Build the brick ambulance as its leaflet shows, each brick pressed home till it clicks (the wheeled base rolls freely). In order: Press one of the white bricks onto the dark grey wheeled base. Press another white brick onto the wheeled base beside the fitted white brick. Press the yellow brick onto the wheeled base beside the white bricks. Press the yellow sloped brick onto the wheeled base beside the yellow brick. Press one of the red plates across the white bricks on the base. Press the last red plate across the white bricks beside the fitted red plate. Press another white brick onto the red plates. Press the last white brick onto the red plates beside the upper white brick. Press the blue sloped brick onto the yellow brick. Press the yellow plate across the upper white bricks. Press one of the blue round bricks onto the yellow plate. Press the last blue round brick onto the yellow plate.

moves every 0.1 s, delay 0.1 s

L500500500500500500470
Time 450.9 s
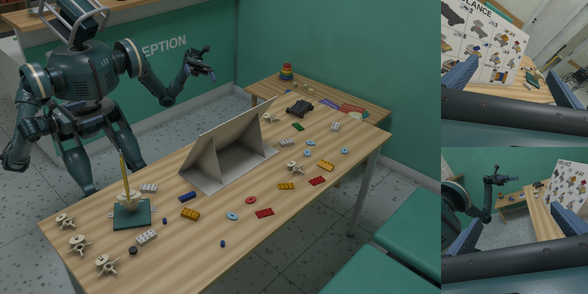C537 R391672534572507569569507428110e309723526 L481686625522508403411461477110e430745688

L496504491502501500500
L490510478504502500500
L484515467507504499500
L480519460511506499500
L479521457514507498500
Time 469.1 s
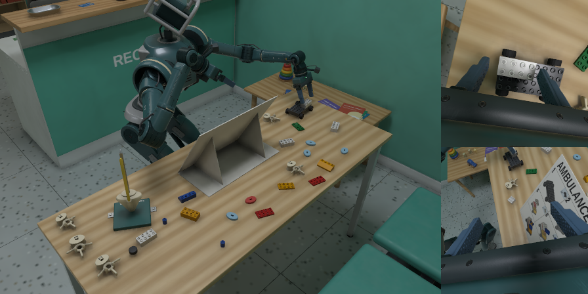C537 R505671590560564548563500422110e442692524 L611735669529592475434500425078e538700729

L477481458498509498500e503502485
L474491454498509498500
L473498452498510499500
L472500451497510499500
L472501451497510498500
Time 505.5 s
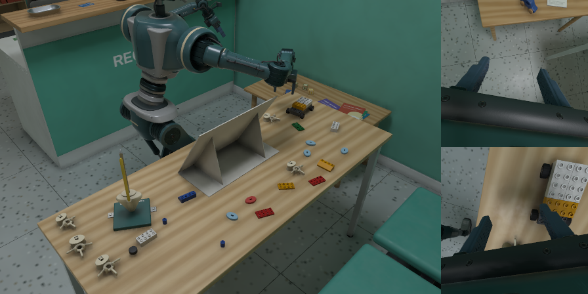C537 R582729669506597521595500470079e556664586 L502698793549585519537499407078e406674763

R511500449502506499500
R511500448501506500500
R511500448501505500500
R511500449501505499500
R511500449501505499500
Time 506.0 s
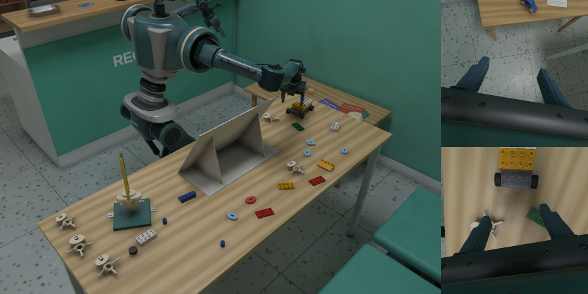C537 R589729640510597524592500460079e547656564 L502698793549585519537499407078e406674763

R511500449502505500500
R511500449502506500500
R511500449501506499500
R511500449501505499500
R511500448501505499500
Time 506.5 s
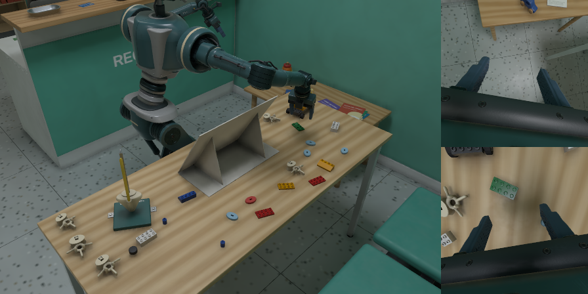C537 R595729611514596525587500451079e536647551 L502698793549585519537499407078e406674763

R511500448501506499500
R511500448501506499500e485491488
R511499449502505499500e487495490
R512499449502505499500
R511501448501506499500
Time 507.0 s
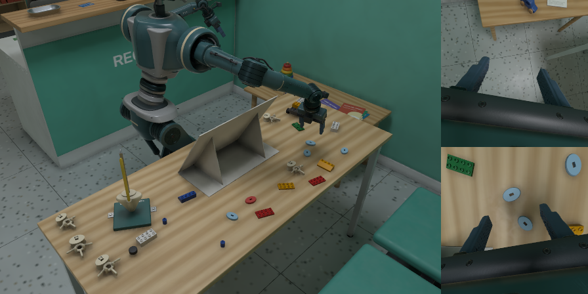C537 R602728582519594527581501442079e529642545 L502698793549585519537499407078e406673763

R511502449501506499500
R512504449501505499500
R512507451501505499500
R510515460501505499500
R509523472500504499500
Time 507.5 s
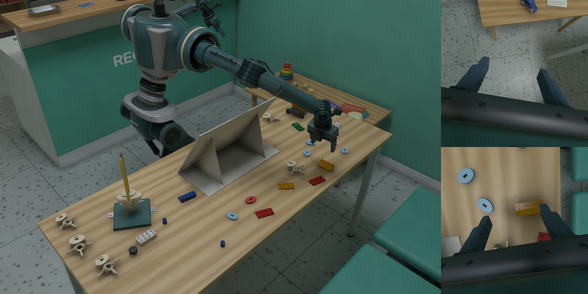C537 R608732556523593527575501434079e530644545 L502698793549585519537499407078e406673763

R507525487500503499500
R505523497500502499500
R502514500
hold
R500500500
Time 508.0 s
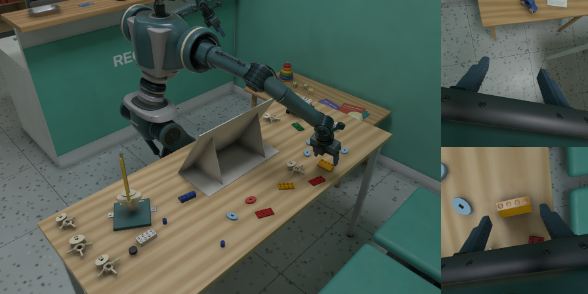C537 R610742553525593527573500431079e535649550 L502698793549585519537499407078e406673763

hold
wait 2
R502512503
R504522507
R505523508
R504517505
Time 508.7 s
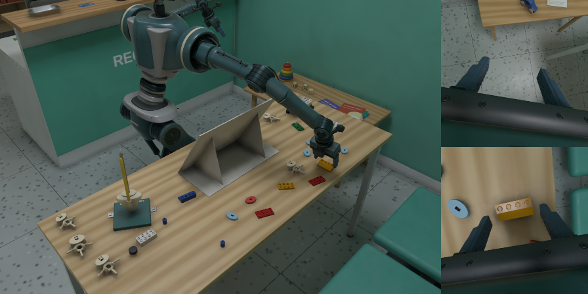C537 R612748555525593527573501431079e539653554 L502698793549585519537499407078e406673763

R502509502
hold
hold
hold
R500499500500500499460
R500500500500500500460
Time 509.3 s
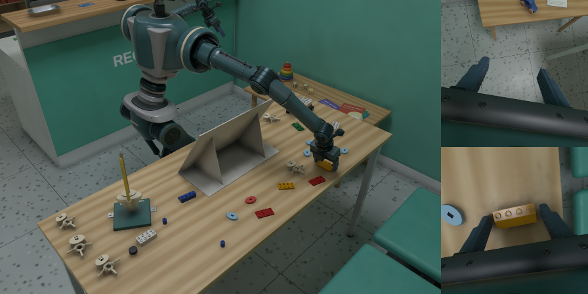C537 R612751555525593527573500431079e540654555 L502698793549585519537499407078e406673763

R500500500500500500460
R500500500500500500460
R500500500500500500490
R500500500500500500490
R500500501500500500490
hold
R500500500
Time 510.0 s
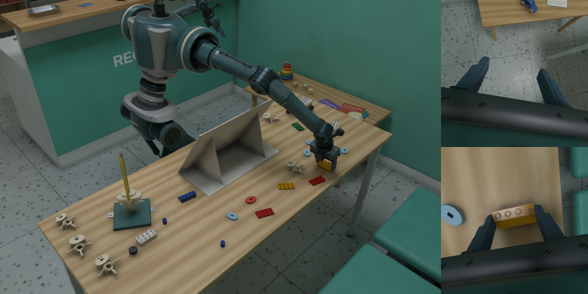C537 R612751556525593527573500431062e540654555 L502698793549585519537499407078e406673763

hold
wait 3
R500488500
R500476500
R500468500
R500466500
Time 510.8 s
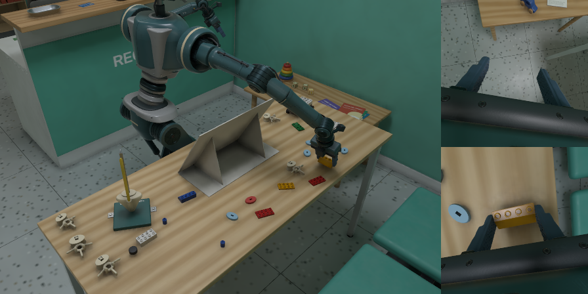C537 R612742555525593526573500431062e536650551 L502698793549585519537499407078e406673763

R500467500
R500471500e488493489
R500476500e488496491
R500481500
R500489500
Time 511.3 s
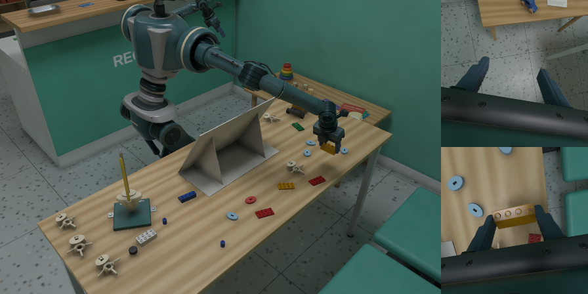C537 R612727555525593526573500431062e530645545 L502698793549585519537499407078e406673763

hold
R500500501
hold
hold
R500496500e500496500 L500496500e500496500
R500490500e500490500 L500490500e500490500
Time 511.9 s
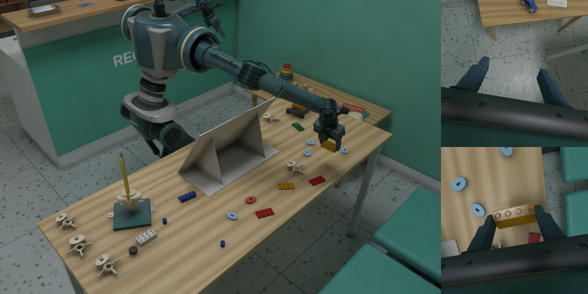C537 R612725556525593526573500431062e529644545 L502697793549585519537499407078e406673763

R500484500e500483500 L500483500e500483500
R500479500e500479500 L500478500e500479500
R500473500e499477499 L500474500e501476501
R500476500e499479499 L500477500e501479500
R500479500e500479500 L500479500e500480500
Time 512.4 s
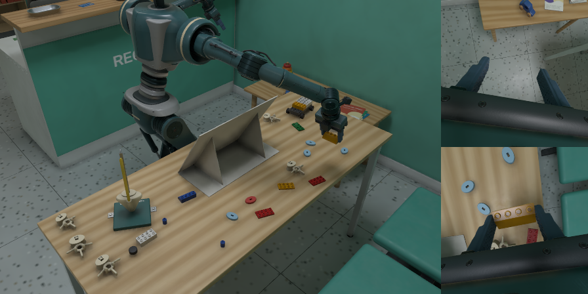C537 R612713555525593526573500431062e529633544 L502685793549585519537499407078e407662763

R500480500e500480500 L500480500e500480500
R500480499e500480500 L500480500e500480500
R500480500e500480500 L500481500e500480500
R500480500e500480500 L500480500e500480500
R500480500e500480500 L500480500e500480500
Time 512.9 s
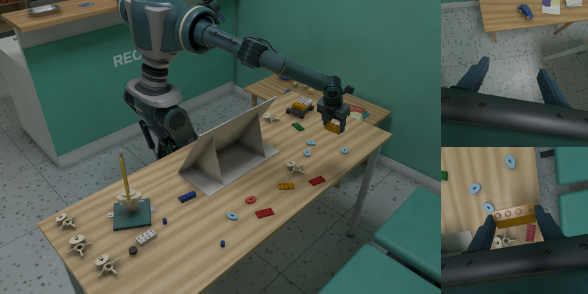C537 R612702555525593526573500431062e529622544 L502674793549585519537499407078e407650763

R500481500e500480500 L500481500e500480500
R500481500e501480500 L500481500e500480500
R500484500e502481501 L500484500e499481499
R500490500e502486502 L500490500e499487499
hold
